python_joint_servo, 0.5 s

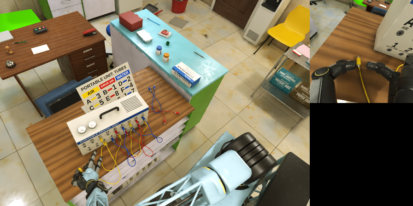R joints -77 92 -31 94 60 -24 103, 651 407 49, 79 -6 -61, 5 -98 17, 24, tips 0 -25 158, 30 123 158, 0 22 160, -30 123 159. Torso joints 904. Base. Camera 147 449 1303, 36 -47 -80, -70 -71 9
arm.servo_j([-1.336, 1.600, -0.547, 1.639, 1.050, -0.423, 1.792])
arm.gripper.move(0.024)
arm.move_thumb(0.000, -0.025, 0.158)
arm.move_index(0.030, 0.123, 0.158)
arm.move_middle(0.000, 0.022, 0.160)
arm.move_ring(-0.030, 0.123, 0.159)
torso.move(0.904)
base.move(0.000, 0.000, 0.000)

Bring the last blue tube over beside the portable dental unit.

arm.servo_j([-1.341, 1.419, -0.561, 1.791, 0.964, -0.412, 1.789])
arm.gripper.move(0.028)
arm.move_thumb(0.000, -0.027, 0.158)
arm.move_index(0.030, 0.124, 0.157)
arm.move_middle(0.000, 0.024, 0.160)
arm.move_ring(-0.030, 0.125, 0.156)
torso.move(0.900)
